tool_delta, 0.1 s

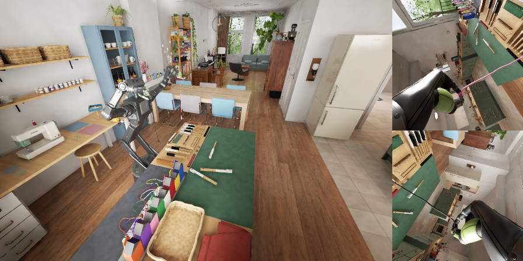R -402 451 1316, 71 44 -55, 61 0 79, 1, tips 15 36 124, 16 60 125, 7 45 62, -10 43 56, -22 42 51. L -167 454 2055, 90 43 2, -3 1 100, 1, tips 15 -36 124, 16 -59 125, 6 -45 62, -10 -43 56, -22 -42 50. Base. Camera 1077, -1 51 86, 100 2 0

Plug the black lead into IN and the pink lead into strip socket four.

R500499501500500500499t501510497i501490497m500500501r500500500l500500500 L500499500500500500499t501490497i501509497m500500500r500500500l500500500 B502443500
